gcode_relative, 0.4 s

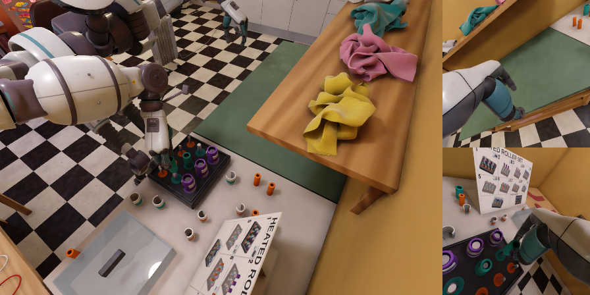R 596 -228 166, 0 0 -100, 50 -87 0, 12, tips 22 35 153, 24 79 155, 9 56 78. L 490 447 240, 0 0 -100, -100 0 0, 34, tips 21 -21 153, 21 -95 155, 9 -54 93. Base. Camera 960 -480 722, -33 53 -78, 87 50 -3

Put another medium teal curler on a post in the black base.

T1 G91 G1 X-0.4 Y-0.5 Z-12.0 A-0.4 B-0.3 C0.5 S0.0
T2 G91 G1 X0.0 Y0.0 Z0.0 A0.0 B0.0 C0.0 S33.5
